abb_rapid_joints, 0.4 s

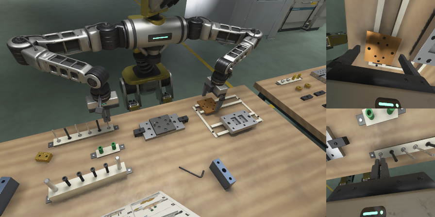R joints 89 85 -96 135 -95 85 -129, 295 -313 75, 0 0 -100, -2 -100 0, 4. L joints 88 59 -100 128 82 -81 -22, 338 206 50, 0 0 -100, 100 -3 0, 110. Torso joints 410. Base. Camera 813 -338 627, -62 35 -70, 42 90 8
T_ROB_R: MoveAbsJ [88.7,85.4,-95.7,134.6,-95.3,85.3,-129.2], vmax, fine, tool0;
T_ROB_R: g_MoveTo 4.5;
T_ROB_L: MoveAbsJ [87.8,58.7,-99.8,128.0,81.6,-81.5,-21.6], vmax, fine, tool0;
T_ROB_L: g_MoveTo 109.9;
Set_torso [409.8];
Set_base [0.0,0.0,0.0];

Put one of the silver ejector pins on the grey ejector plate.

T_ROB_R: MoveAbsJ [97.6,79.9,-98.0,134.8,-89.6,88.9,-123.9], vmax, fine, tool0;
T_ROB_R: g_MoveTo 0.2;
T_ROB_L: MoveAbsJ [87.3,58.8,-99.5,127.9,81.4,-81.5,-21.8], vmax, fine, tool0;
Set_torso [410.9];
Set_base [-0.1,0.0,0.0];
